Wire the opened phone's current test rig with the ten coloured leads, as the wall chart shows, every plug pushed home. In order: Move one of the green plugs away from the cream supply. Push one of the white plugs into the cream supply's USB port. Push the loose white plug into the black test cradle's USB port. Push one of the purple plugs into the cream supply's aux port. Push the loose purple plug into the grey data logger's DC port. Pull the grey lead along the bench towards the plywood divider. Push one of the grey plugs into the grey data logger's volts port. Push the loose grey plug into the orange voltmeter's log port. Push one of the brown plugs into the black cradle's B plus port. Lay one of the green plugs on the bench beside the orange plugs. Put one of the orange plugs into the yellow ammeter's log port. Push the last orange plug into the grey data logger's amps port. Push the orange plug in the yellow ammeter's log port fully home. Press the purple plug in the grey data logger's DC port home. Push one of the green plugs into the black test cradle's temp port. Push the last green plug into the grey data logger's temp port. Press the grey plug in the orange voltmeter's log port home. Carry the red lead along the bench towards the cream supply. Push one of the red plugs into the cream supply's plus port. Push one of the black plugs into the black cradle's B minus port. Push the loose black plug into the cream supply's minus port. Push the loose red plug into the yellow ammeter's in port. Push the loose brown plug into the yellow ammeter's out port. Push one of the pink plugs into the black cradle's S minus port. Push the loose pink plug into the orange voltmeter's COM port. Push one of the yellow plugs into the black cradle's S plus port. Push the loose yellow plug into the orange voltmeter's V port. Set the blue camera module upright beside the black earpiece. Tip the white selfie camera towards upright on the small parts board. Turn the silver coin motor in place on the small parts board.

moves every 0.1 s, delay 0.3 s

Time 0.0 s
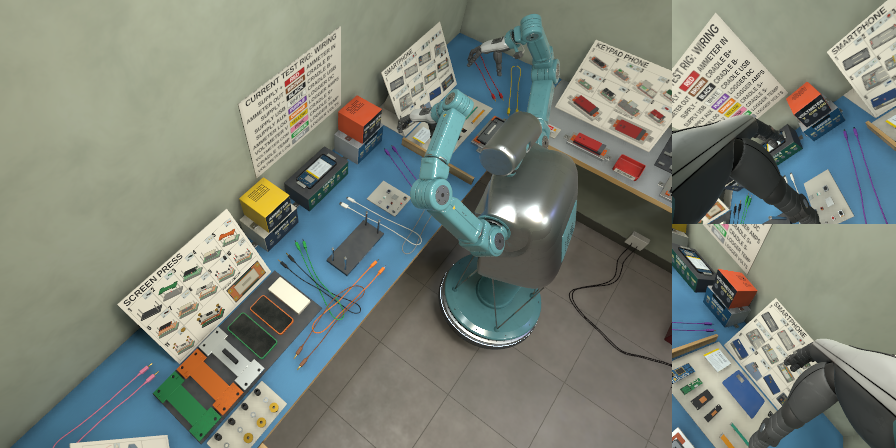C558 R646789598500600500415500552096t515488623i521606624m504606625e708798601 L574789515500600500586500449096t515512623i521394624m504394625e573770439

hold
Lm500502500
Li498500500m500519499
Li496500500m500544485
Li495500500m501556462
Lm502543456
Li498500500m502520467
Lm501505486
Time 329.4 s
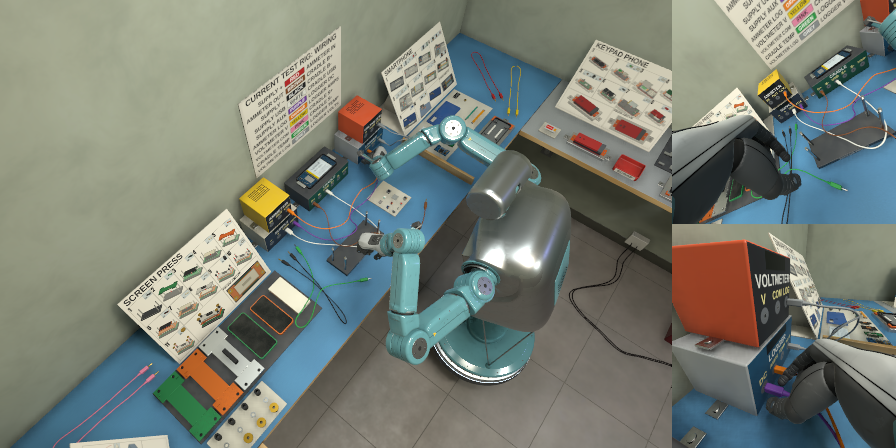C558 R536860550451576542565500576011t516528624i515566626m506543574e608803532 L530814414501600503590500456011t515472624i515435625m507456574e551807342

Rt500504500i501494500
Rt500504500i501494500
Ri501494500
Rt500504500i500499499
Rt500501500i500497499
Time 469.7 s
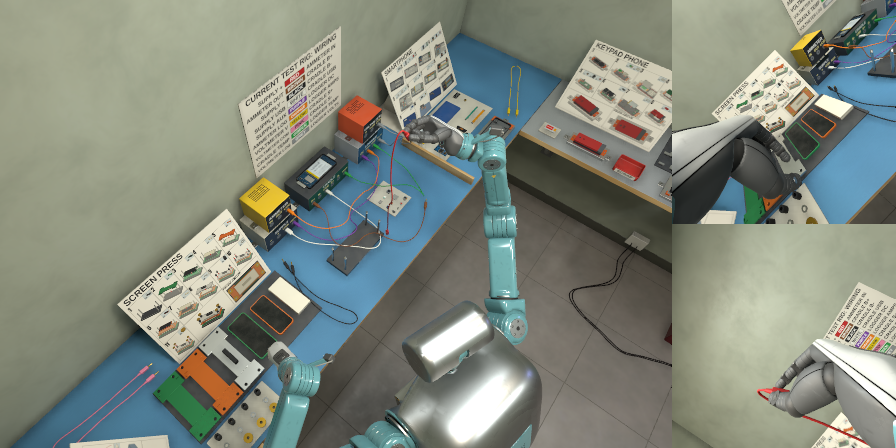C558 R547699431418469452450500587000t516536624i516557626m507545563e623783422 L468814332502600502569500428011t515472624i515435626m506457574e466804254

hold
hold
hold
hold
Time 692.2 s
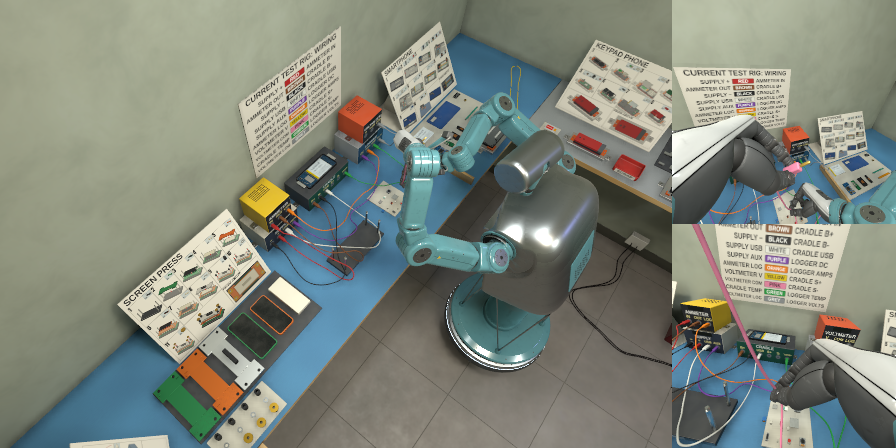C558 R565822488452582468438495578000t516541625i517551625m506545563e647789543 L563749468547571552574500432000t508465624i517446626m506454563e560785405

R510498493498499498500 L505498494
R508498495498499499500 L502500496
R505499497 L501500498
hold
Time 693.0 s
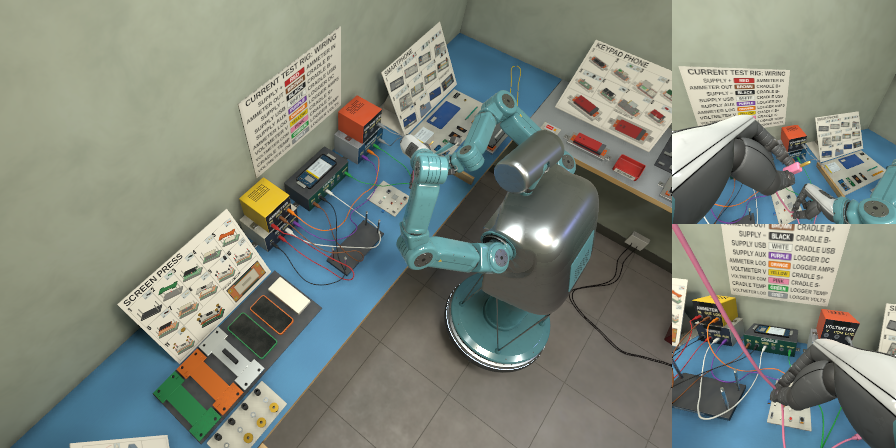C558 R571820484455582464437500577000t516540625i517551625m506545563e648788543 L566748464548570552574500432000t508465624i517446626m506454563e560785403

hold
hold
hold
hold
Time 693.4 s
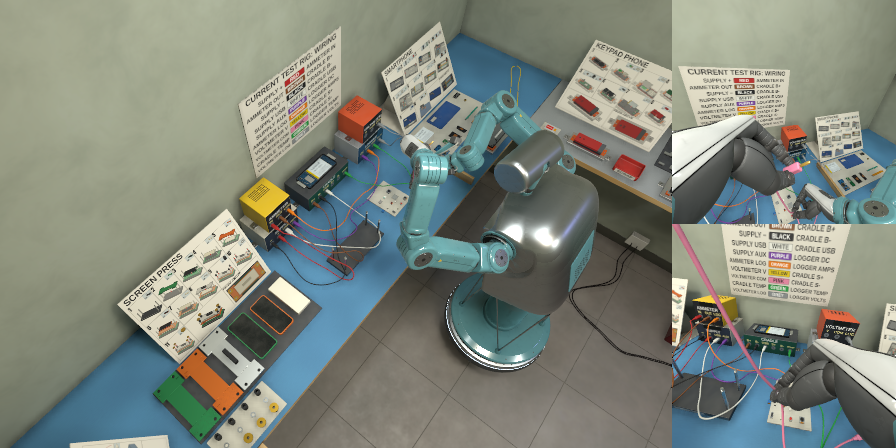C558 R571820484455582464437500577000t516540625i517551625m506545563e648788543 L566748464548571552574500432000t508465624i517446626m506454563e560785403

hold
hold
hold
hold
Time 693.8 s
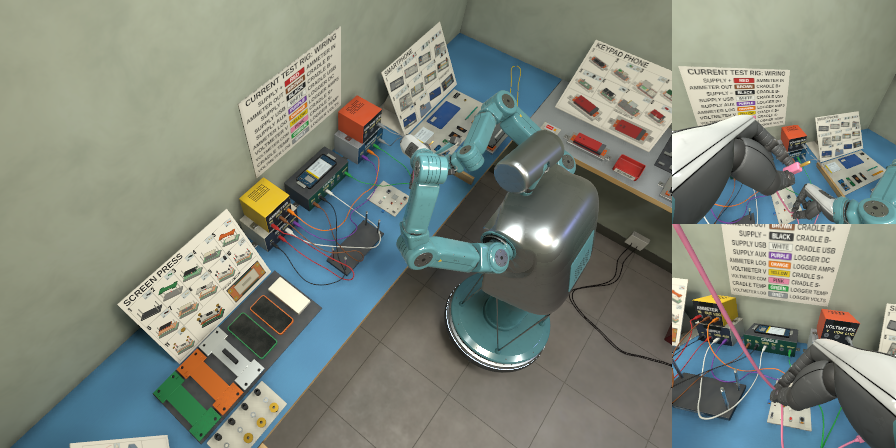C558 R571820484455582464437500577000t516540625i517551625m506545563e648788543 L566748464548571552574500432000t508465624i517446626m506454563e560785403

hold
hold
hold
Lt504493499i501508498
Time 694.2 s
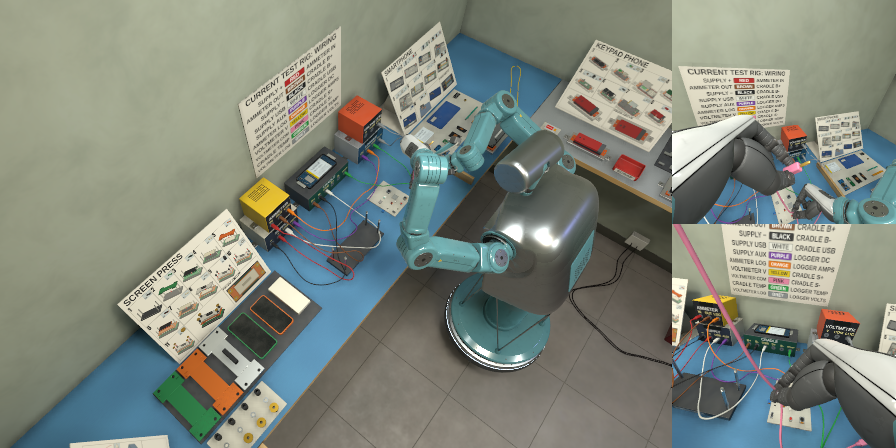C558 R571820484455582464437500577000t515540625i517550625m506545563e648788543 L566748464548571552574500432000t508465624i517446626m506454563e560785403

Lt505494499i501507498m500501501
Lt505495499i500506498m500501502
Lt505495499m500501503
Lm500501503
Lm500501503
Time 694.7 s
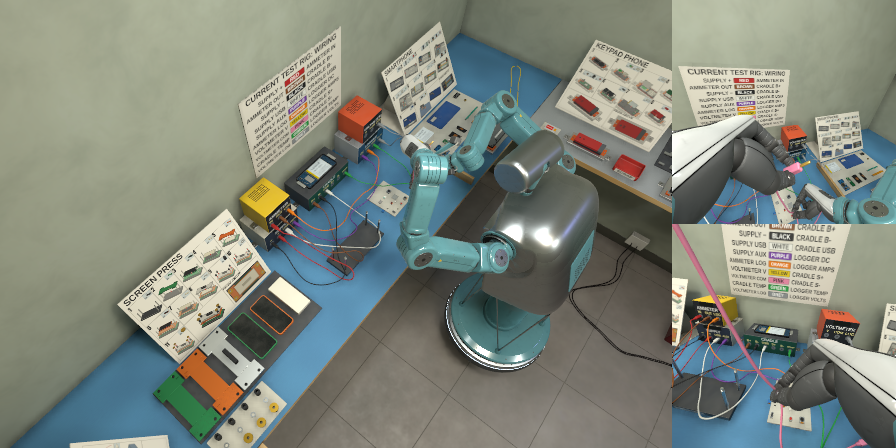C558 R571820484455582464437500577000t516540625i517550625m506545563e648788543 L566748464548571552574500432000t509466624i517446626m506455564e560785403

hold
hold
hold
hold
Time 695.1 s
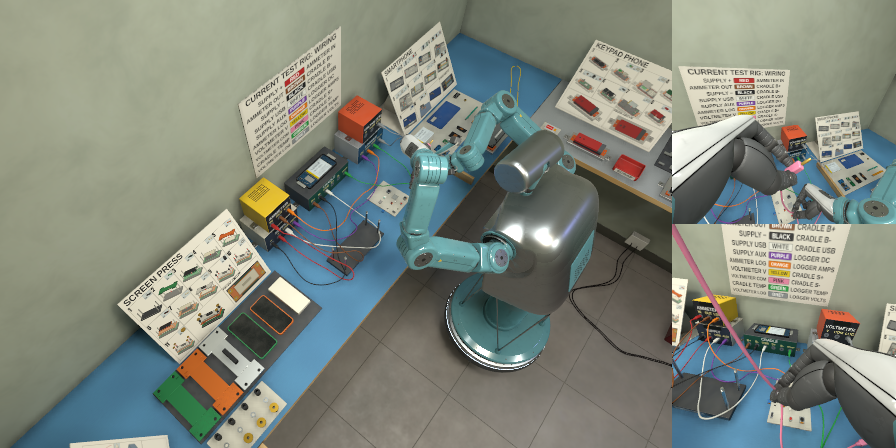C558 R571821484455582464437500577000t516540625i517550625m506545563e648788543 L566748464548571552574500432000t511467624i516446626m506456567e560785403

hold
hold
L500500501501500499500
L499500501502500498500
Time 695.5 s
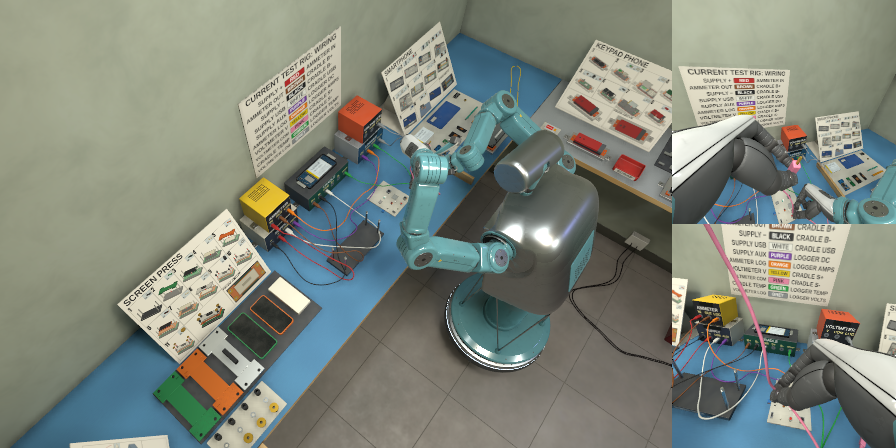C558 R571821484455582464437500577000t516540625i517550625m506545563e648788543 L566748464548571552574500432001t511467624i516446626m506456567e560785403

L498500501505500496500
L498501501507500493500
L497501502510500490500
L496501503512501488500
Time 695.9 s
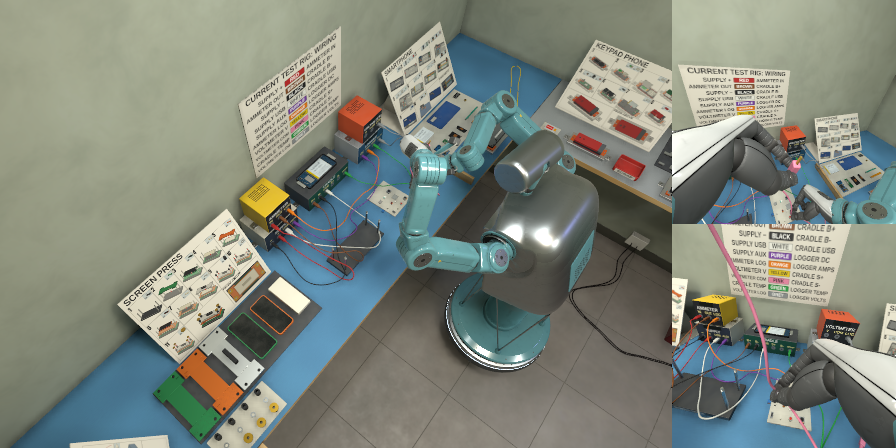C558 R571820484455582464437500577000t516540625i517550625m506545563e648788543 L566748464550567555574500432001t511467624i516446626m506456567e559786402

L496502504514501487500
L496502504515501485500
L496502505517501483500
L495502506519501482500
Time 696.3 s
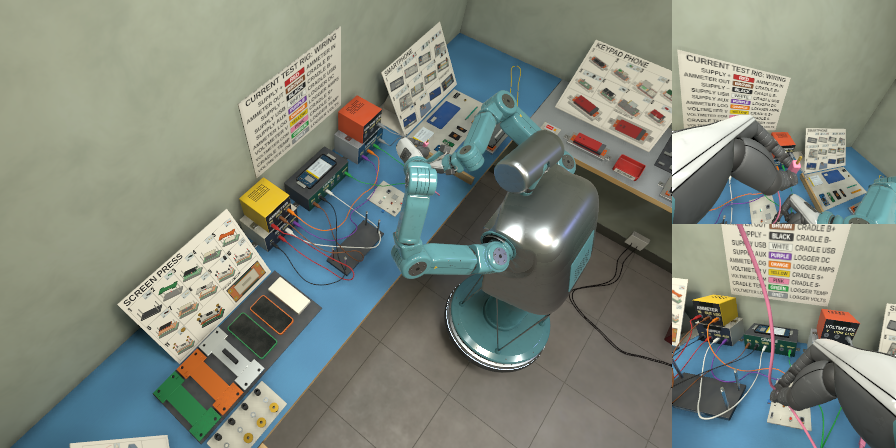C558 R571821484455582464437500577000t516540625i517550625m506545563e648788543 L565748466561545565573499432001t511467624i516446626m506456567e556795398

L495503506520501481500e499535477
L496503506520501480500
L496503507520501480500
L496503508520501480500
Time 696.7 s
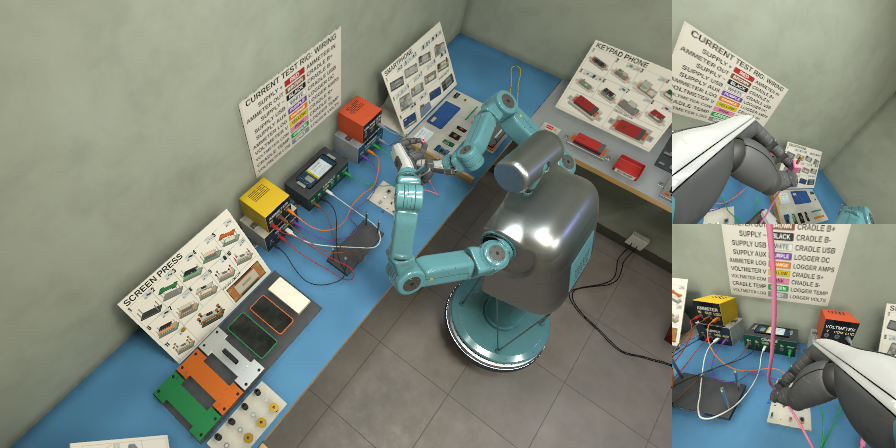C558 R571820484455582464437500577000t516540625i517550625m506545563e648788543 L564748469569508572572499431001t511467624i516446626m506456567e554810391

L496503508520501481500
L497502507520501482500
L497502507519501483500
L497502507517501483500
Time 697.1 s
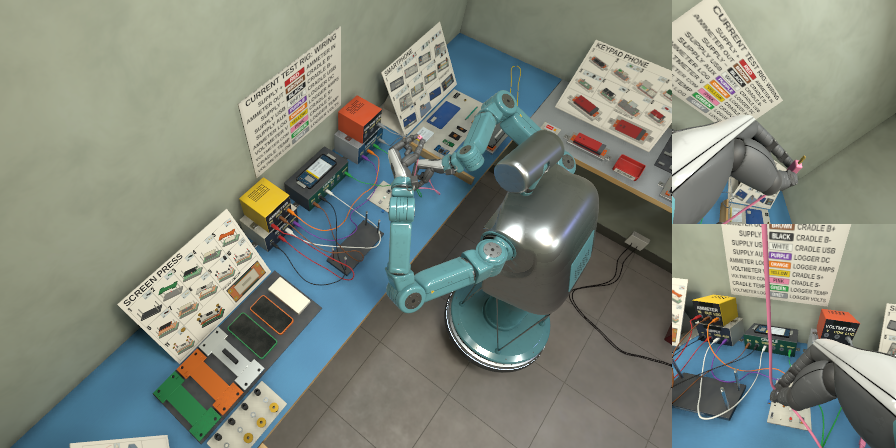C558 R571821484455582464437500577000t516540625i517550625m506545563e648788543 L562747472568473569571498429001t511467624i516446626m506456567e556822382

L498501507514501485500
L500500506512500488500
L502500505510501492500e509476484
L501500501507501494500e508479487
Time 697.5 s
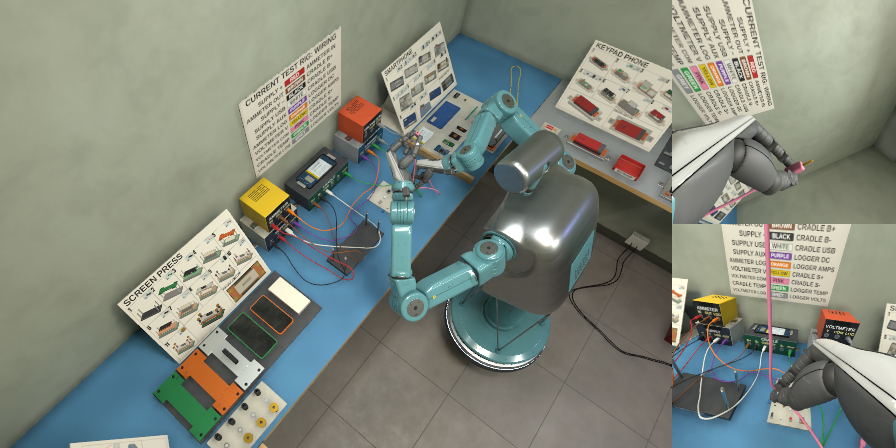C558 R571820484455582464437500577000t516540625i517550625m506545563e648788543 L561747475557440556570498428001t511467624i516446626m506456567e558825378

L498500501505500494500
L497501502504500495500
L498501502503500497500
L499501501502500498500
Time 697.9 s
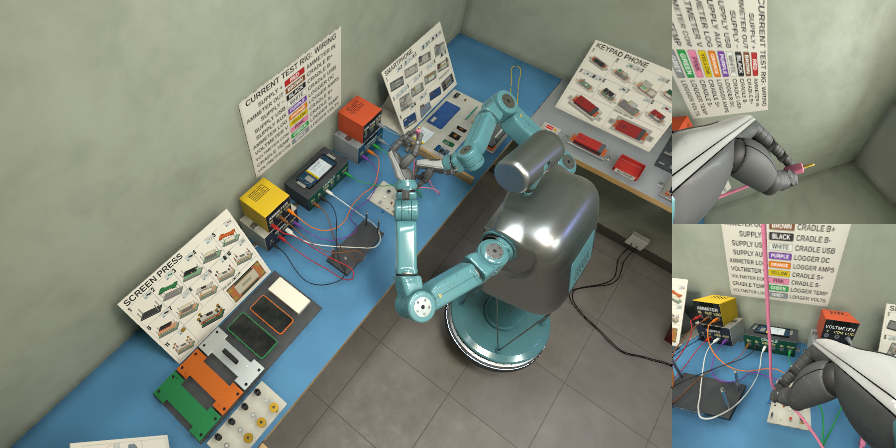C558 R571821484455582464437500577000t516540625i517550625m506545563e648788543 L561747475552430550569500428001t512467624i516446626m506456567e561817373

Le501495498
hold
L500499500
hold
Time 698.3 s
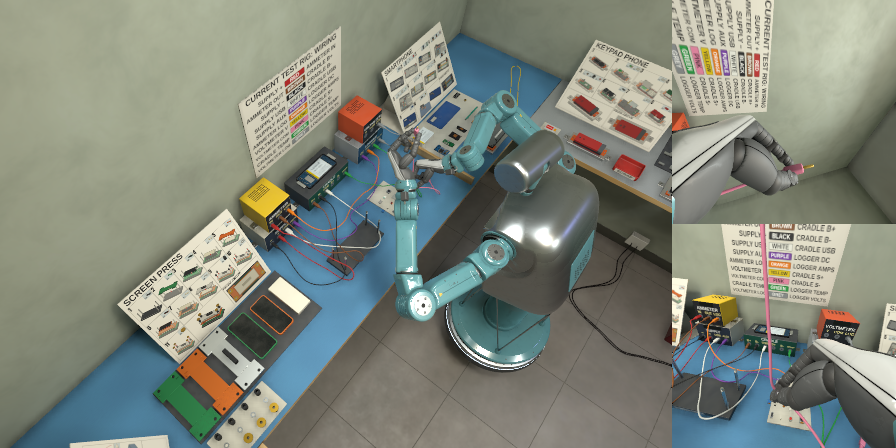C558 R571820484455582464437500577000t516540625i517550625m506545563e648787543 L560747476549427547569500428001t512467624i516446626m506456567e561816373

hold
hold
hold
hold
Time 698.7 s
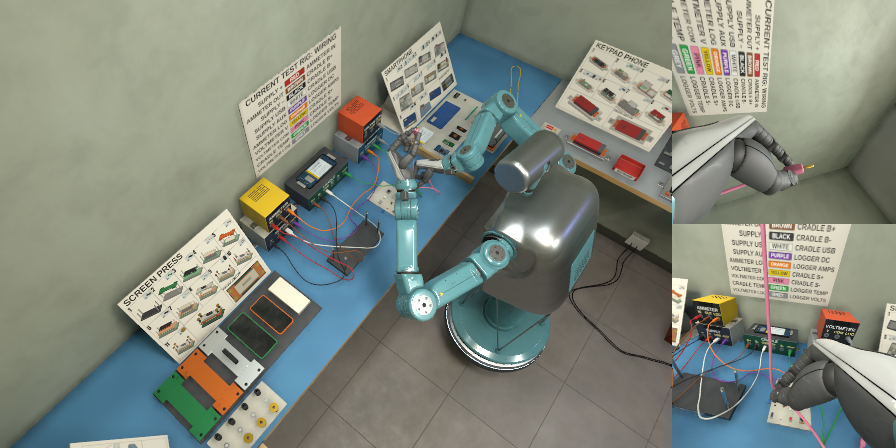C558 R571821484455582464437500577000t516540625i517550625m506545563e648787543 L560747476549427547569500428001t512467625i516446626m506456567e561816373

hold
hold
hold
Ri502489496
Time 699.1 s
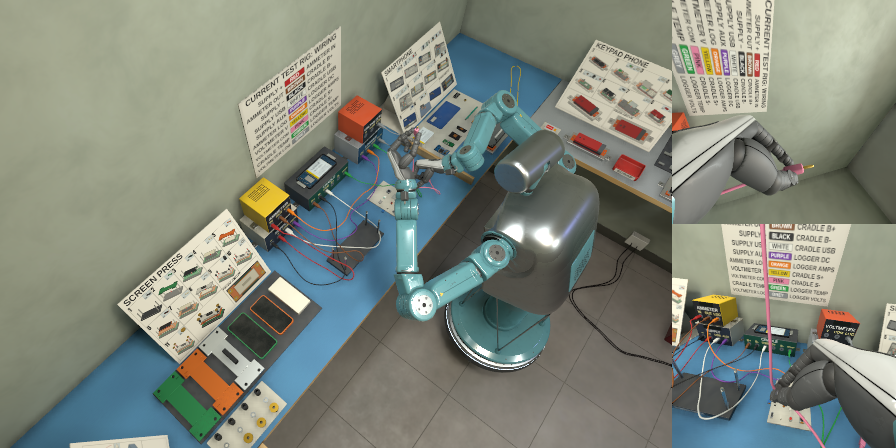C558 R571820484455582464437500577000t516540625i517550625m506545563e648787543 L560747476549427547569500428001t512467625i516446626m506456567e561816373

hold
hold
Rt500514496
hold
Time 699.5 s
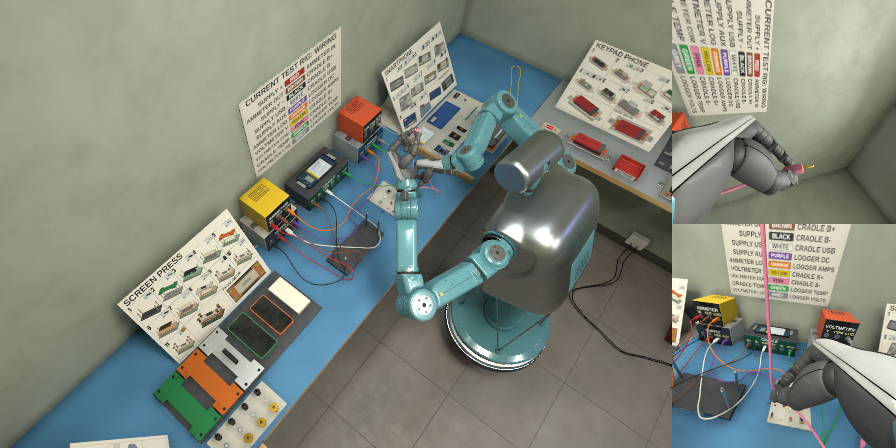C558 R571820484455582464437500577000t516540625i517550625m506545563e648787543 L560747476549427547569500428001t512467625i516446626m506456567e561816373

Rt500514495
Rt500514495i501488495
hold
Ri502488495
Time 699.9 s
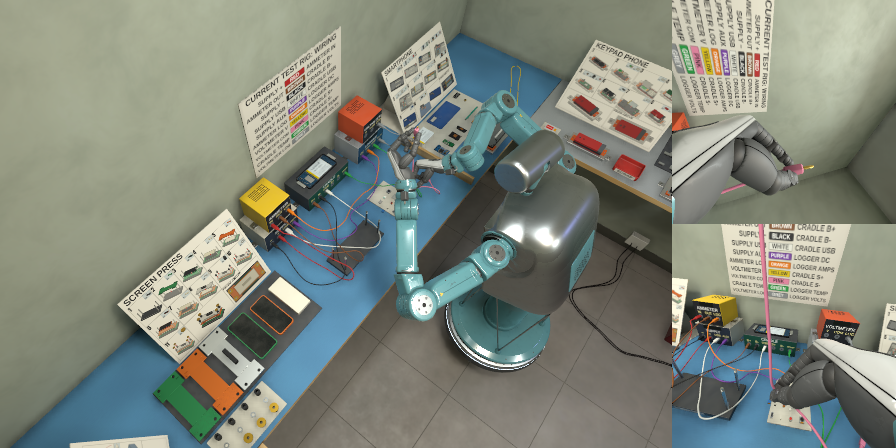C558 R571820484455582464437500577000t516541625i517550625m506545563e648787543 L560747476549427547569500428001t512467624i516446626m506456567e561816373

hold
hold
hold
hold
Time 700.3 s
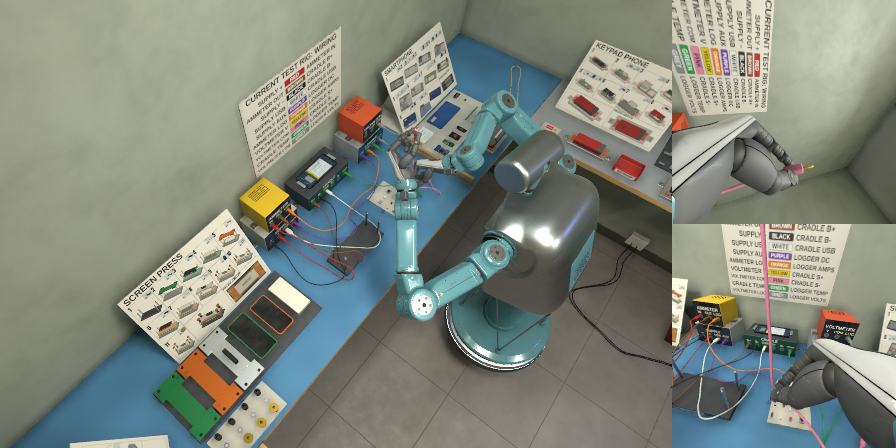C558 R571820484455582464437500577000t516541625i517551625m506545563e648787543 L560747476549427547569500428001t512467624i516446626m506456567e561816373

hold
hold
hold
hold
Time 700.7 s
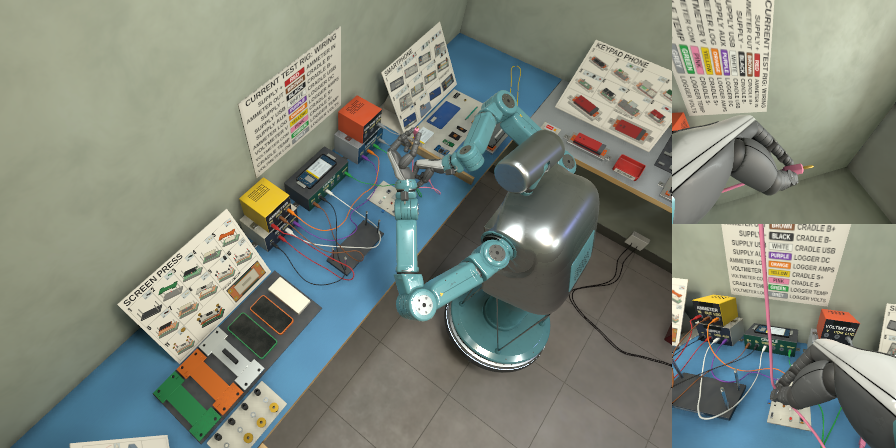C558 R571820484455582464437500577000t516541625i517551625m506545563e648787543 L560747476549427547569500428001t512467624i516446626m506456567e561816373

hold
hold
hold
hold
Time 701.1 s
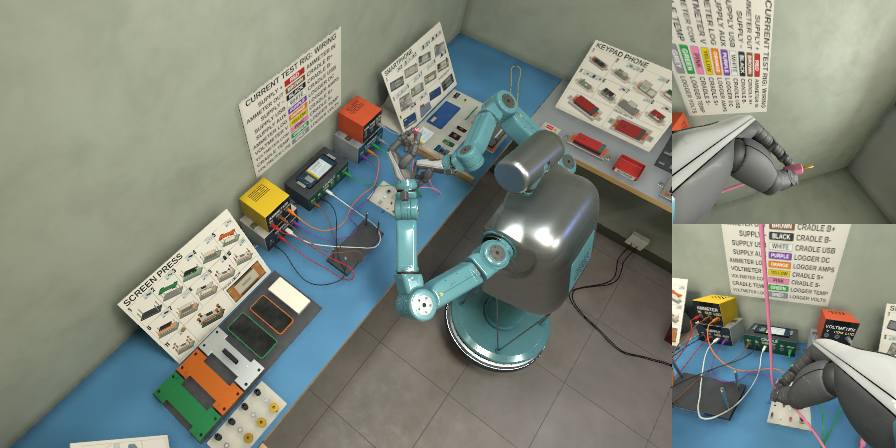C558 R571820484455582464437500577000t516541625i517551625m506545563e648787543 L560747476549427547569500428001t512467624i516446626m506456567e561816373

hold
hold
hold
hold
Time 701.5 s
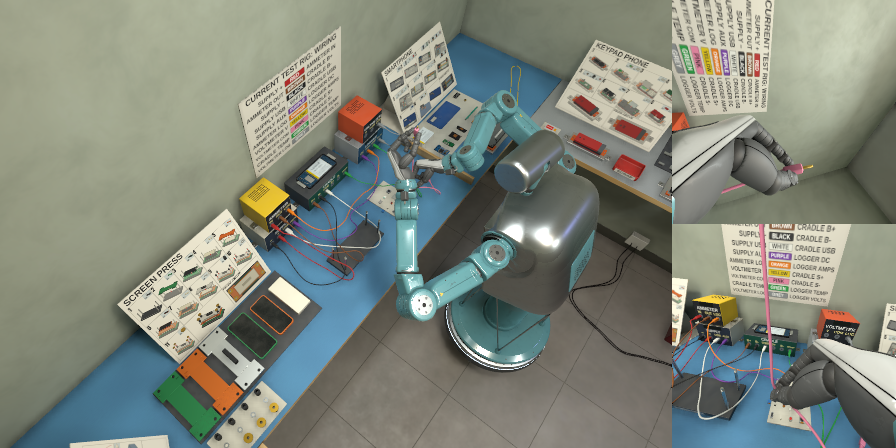C558 R571820484455582464437500577000t516541625i517551625m506545563e648787543 L560747476549427547569500428001t512467624i516446626m506456567e561816373

hold
hold
hold
hold
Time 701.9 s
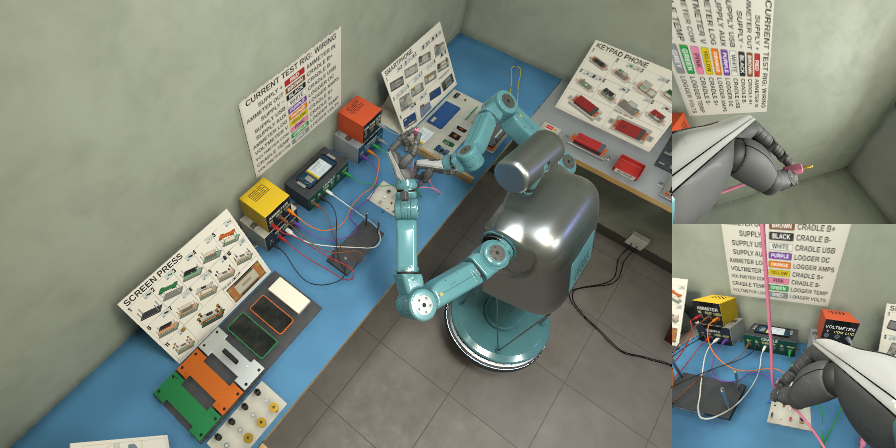C558 R571821484455582464437500577000t516541625i517551625m506545563e648787543 L560747476549427547569500428001t512467624i516446626m506456567e561816373

hold
hold
hold
hold
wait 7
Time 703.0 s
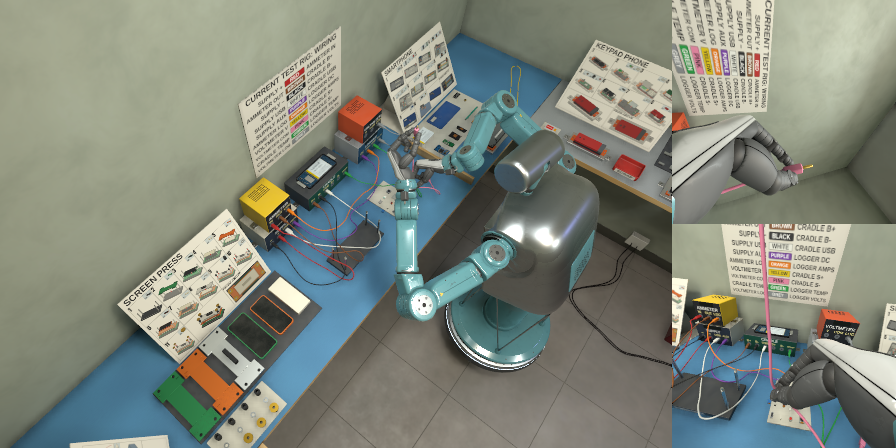C558 R571821484455582464437500577000t516541625i517551625m506545563e648787543 L560747476549427547569500428001t512467624i516446626m506456567e561816373

hold
hold
hold
hold
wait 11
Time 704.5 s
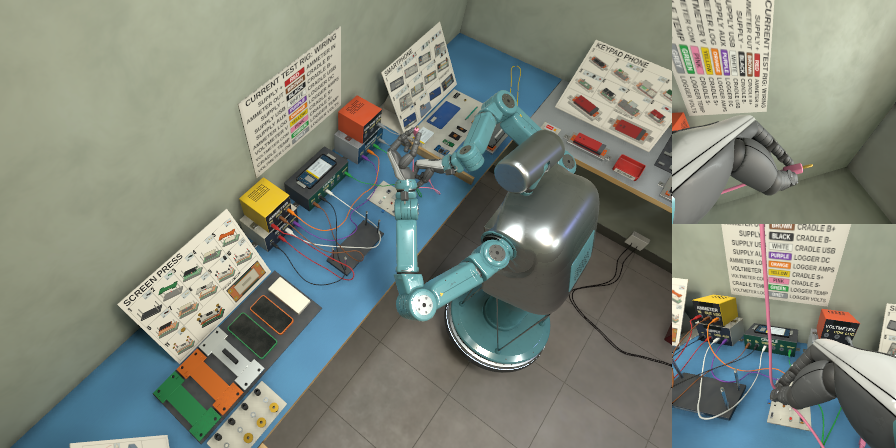C558 R571821484455582464437500577000t516541625i517551625m506545563e648787543 L560747476549427547569500428001t512467624i516446626m506456567e561816373

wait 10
Lt501492498i501507498
Lt501489497i502509497m500499499
Li502510497m500499498
Lm500500497
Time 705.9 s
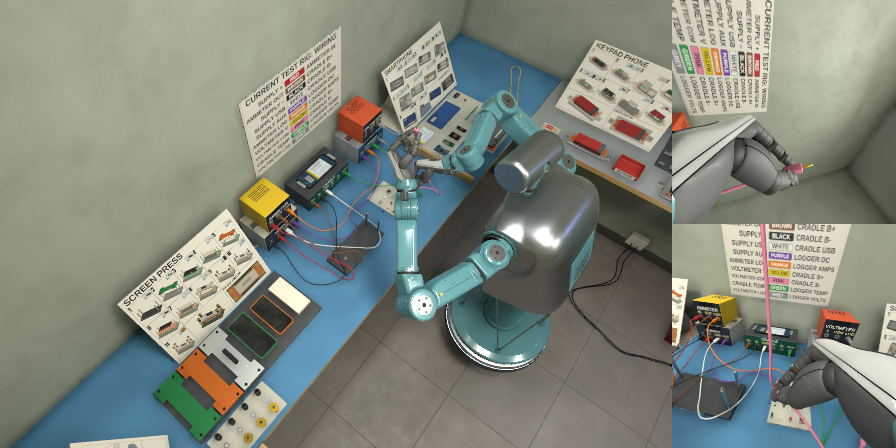C558 R571821484455582464437500577000t516541625i517551625m506545563e648787543 L560747476549427547569500428001t511467624i516445626m506456567e561816373

Lm500500497
hold
hold
hold
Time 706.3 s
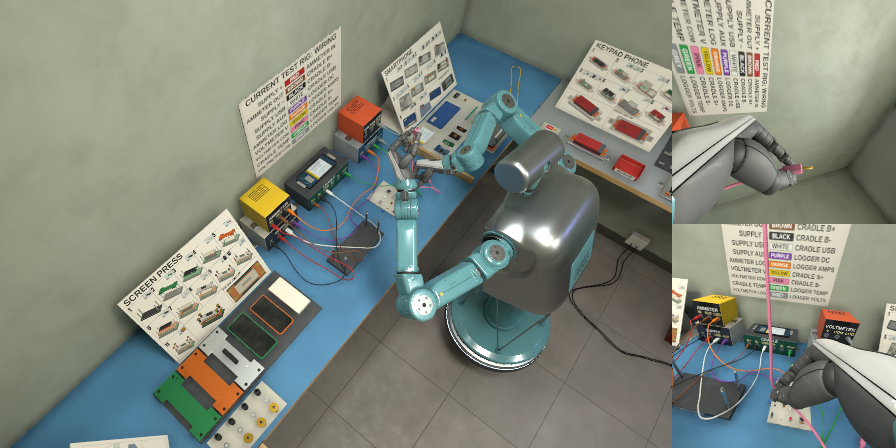C558 R571820484455582464437500577000t516541625i517551625m506545563e648787543 L560747476549427547569500428000t510466624i517446626m506456565e561816373

hold
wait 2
Lm500499499
hold
hold
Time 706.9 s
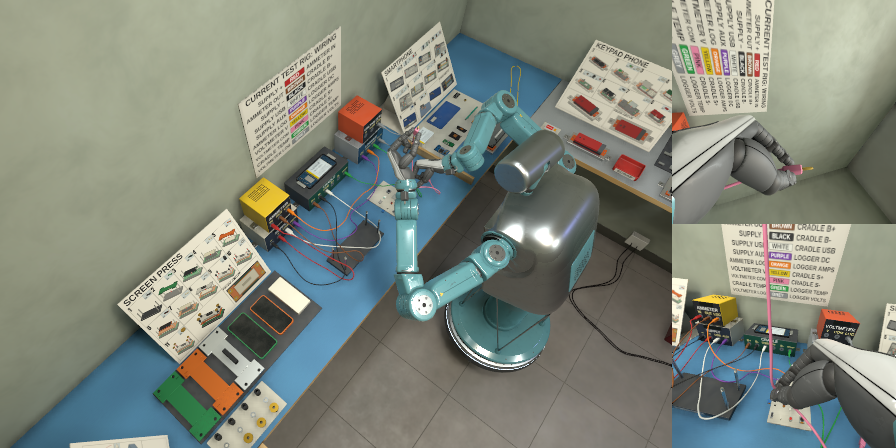C558 R571820484455582464437500577000t516541625i517551625m506545563e648787543 L560747476549427547569500428000t510466624i517446626m506455563e561816373

hold
hold
hold
hold
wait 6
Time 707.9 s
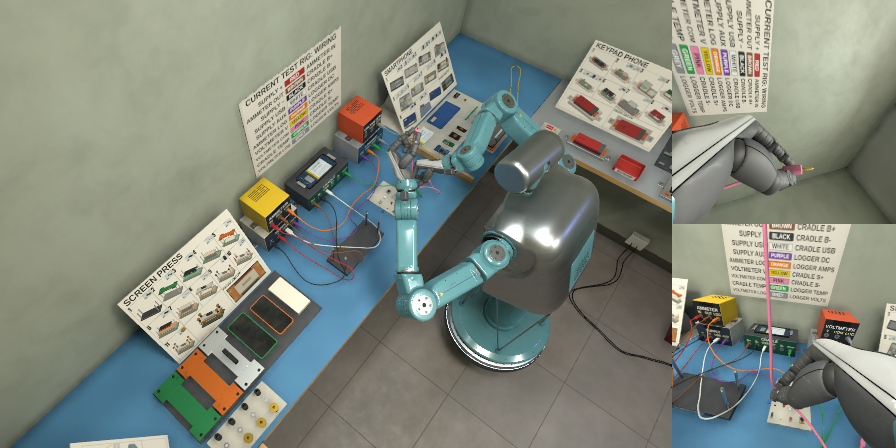C558 R571820484455582464437500577000t516541625i517551625m506545563e648787543 L560747476549427547569500428000t510466624i517446626m506455563e561816373

hold
hold
hold
hold
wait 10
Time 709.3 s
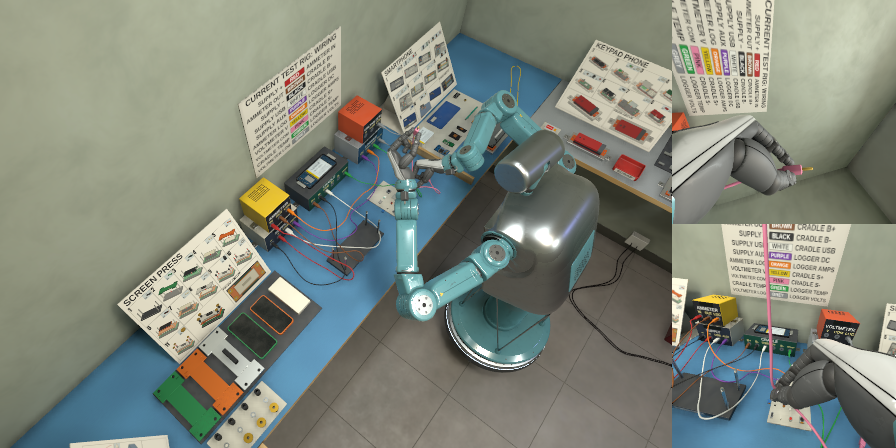C558 R571820484455582464437500577000t516541625i517551625m506545563e648787543 L560747476549427547569500428000t510466624i517446626m506455563e561816373

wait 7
L499500501t503493498i501508497
L497500503499500501500t504494499i501506498m500501501
L494500505499500502500t504495499i500505498m500501503
L492501507498500503500m500501504
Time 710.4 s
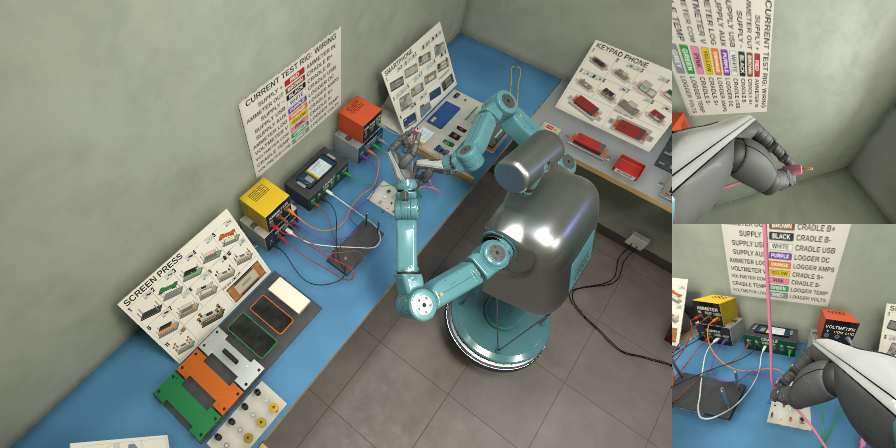C558 R571820484455582464437500577000t516541625i517551625m506545563e648787543 L560747476549427547569500428000t510466624i517446626m506455563e561816373

L491501508498500502500
L490501507498500502500m500500502
L491501505498500502500
L493501504m500500501
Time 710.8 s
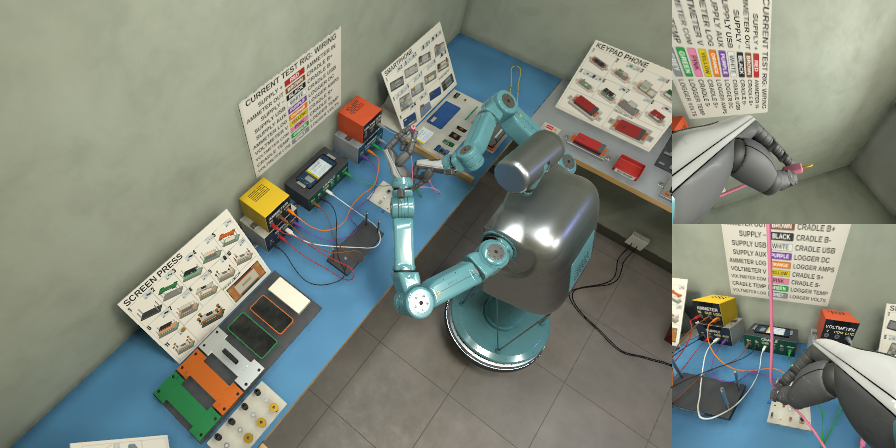C558 R571821484455582464437500577000t516541625i517551625m506545563e648787543 L557747479552430549569500428001t511466624i516445626m506456566e559817377

Lt502495499e499501503
Lm500500501
hold
Li501505499m500500501
